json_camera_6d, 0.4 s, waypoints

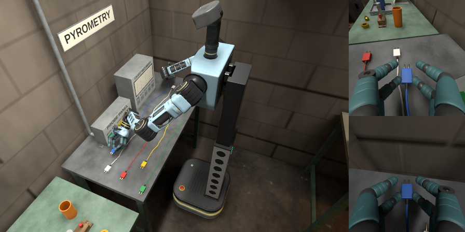R -30 -352 1882, 20 -14 97, 97 16 -17, 33, tips 19 -25 131, 19 25 131, -19 18 130, -19 -18 131. L -360 188 1341, -46 89 -8, -82 -39 41, 33, tips 19 25 131, 19 -25 131, -19 -18 130, -19 18 130. Base. Camera 1988, -1 -71 -70
{"right": {"position": [-0.030, -0.352, 1.882], "rotation": [0.133, -0.976, -0.170, 0.971, 0.163, -0.173], "gripper": 0.033, "thumb": [0.019, -0.025, 0.131], "index": [0.019, 0.025, 0.131], "middle": [-0.019, 0.018, 0.130], "ring": [-0.019, -0.018, 0.131]}, "left": {"position": [-0.360, 0.188, 1.341], "rotation": [-0.336, -0.252, -0.907, -0.823, -0.389, 0.413], "gripper": 0.033, "thumb": [0.019, 0.025, 0.131], "index": [0.019, -0.025, 0.131], "middle": [-0.019, -0.018, 0.130], "ring": [-0.019, 0.018, 0.130]}, "base": [0.000, 0.000, 0.000]}

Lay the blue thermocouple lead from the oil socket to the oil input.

{"right": {"position": [-0.093, -0.273, 1.760], "rotation": [-0.163, -0.971, -0.175, 0.961, -0.196, 0.192], "gripper": 0.033, "thumb": [0.019, -0.025, 0.131], "index": [0.019, 0.025, 0.131], "middle": [-0.019, -0.005, 0.120], "ring": [-0.019, 0.005, 0.121]}, "left": {"position": [-0.344, 0.135, 1.349], "rotation": [-0.521, -0.404, -0.752, -0.445, -0.623, 0.643], "gripper": 0.033, "thumb": [0.019, 0.025, 0.131], "index": [0.019, -0.025, 0.131], "middle": [-0.019, 0.005, 0.120], "ring": [-0.019, -0.005, 0.120]}, "base": [0.000, 0.000, 0.000]}
